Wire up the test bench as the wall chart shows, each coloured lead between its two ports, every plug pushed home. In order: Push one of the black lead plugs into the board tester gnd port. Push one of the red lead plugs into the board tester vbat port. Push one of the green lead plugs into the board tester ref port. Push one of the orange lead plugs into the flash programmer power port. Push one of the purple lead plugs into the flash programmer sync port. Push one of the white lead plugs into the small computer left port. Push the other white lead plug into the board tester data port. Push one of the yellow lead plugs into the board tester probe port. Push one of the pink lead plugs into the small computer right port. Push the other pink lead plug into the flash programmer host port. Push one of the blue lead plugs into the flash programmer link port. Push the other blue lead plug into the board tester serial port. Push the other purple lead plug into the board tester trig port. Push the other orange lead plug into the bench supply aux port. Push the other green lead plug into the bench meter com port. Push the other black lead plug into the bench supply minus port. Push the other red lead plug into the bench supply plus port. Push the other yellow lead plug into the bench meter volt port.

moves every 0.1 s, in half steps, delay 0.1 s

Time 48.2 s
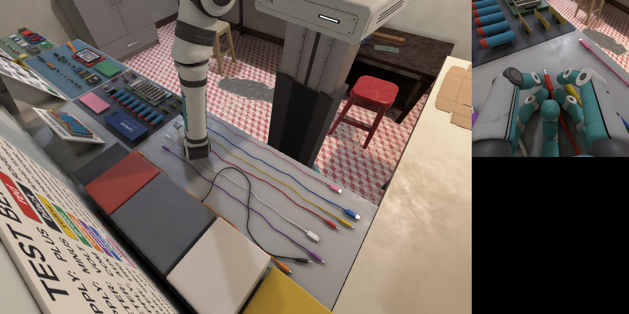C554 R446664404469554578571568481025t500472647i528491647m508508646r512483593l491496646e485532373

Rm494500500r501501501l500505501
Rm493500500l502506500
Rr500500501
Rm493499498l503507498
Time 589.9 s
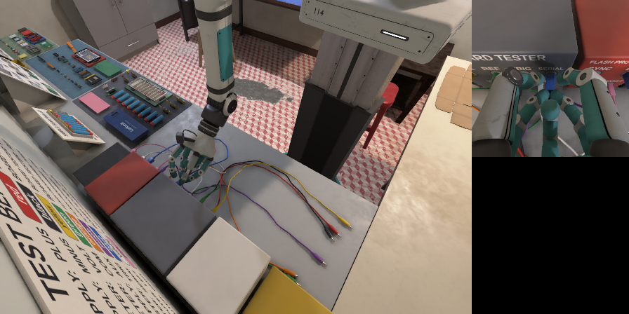C554 R456642337450563440487563577023t500471647i527491646m503508646r512483593l490498647e497501379

R486496485m499491496
R489498488
R491498490m500494498l506498498
R494498494
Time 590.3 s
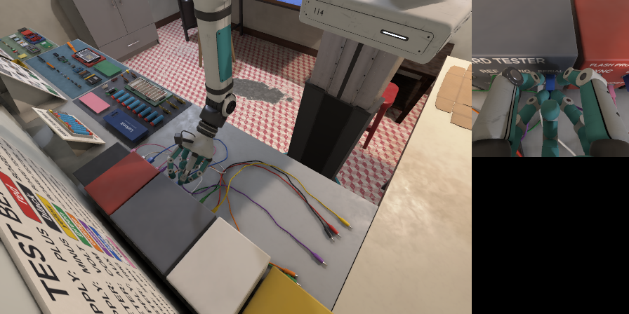C554 R455642336450563440487563577024t500471647i527491646m503509647r512483593l490498647e497501378

R498500499
R501500503
R504500506
R504500506l504500498
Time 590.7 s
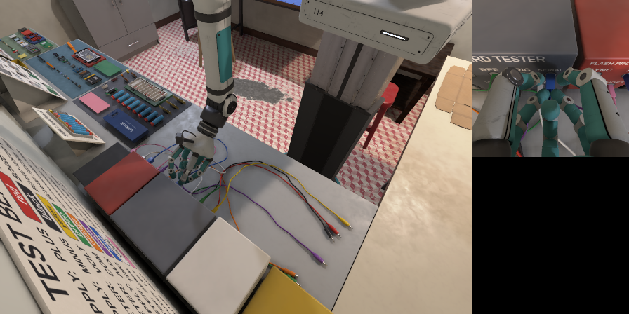C554 R455642337450562440486563576023t500471647i527491646m505507647r512483593l491497647e497502379

hold
Rm498496498l504500498
hold
Rm499496498
hold
R503496503m498496497
